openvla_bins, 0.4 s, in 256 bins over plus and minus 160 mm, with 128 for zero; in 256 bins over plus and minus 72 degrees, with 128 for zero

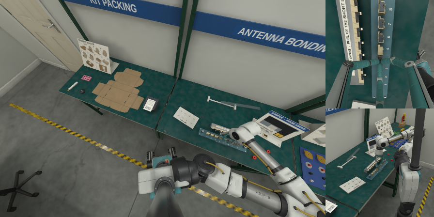R 496 240 892, -2 41 91, -77 58 -28, 3, tips 0 -8 199, 8 5 199, -5 3 199. Base. Camera 969, -1 -42 -91

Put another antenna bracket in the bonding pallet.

138 135 128 128 129 130 0 128 128 128 128 128 128 128 128 128 128 128 128
